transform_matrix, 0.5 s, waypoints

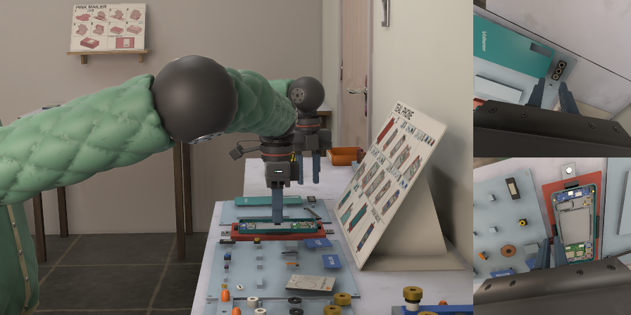R 613 314 875, 0 0 -100, -22 98 0, 9. L 640 605 889, 2 -4 -100, 92 38 0, 28. Camera 857 -1072 1269, -23 96 -19, 97 23 -3
right matrix: -0.975 -0.222 -0.005 0.613 -0.222 0.975 -0.004 0.314 0.006 -0.003 -1.000 0.875; gripper: 0.009
left matrix: -0.383 0.924 0.017 0.640 0.923 0.383 -0.042 0.605 -0.045 -0.001 -0.999 0.889; gripper: 0.028

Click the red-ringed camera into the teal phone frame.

right matrix: -0.979 -0.204 -0.002 0.663 -0.204 0.979 0.002 0.396 0.001 0.003 -1.000 0.870
left matrix: -0.383 0.924 0.017 0.639 0.923 0.383 -0.042 0.605 -0.045 -0.001 -0.999 0.889
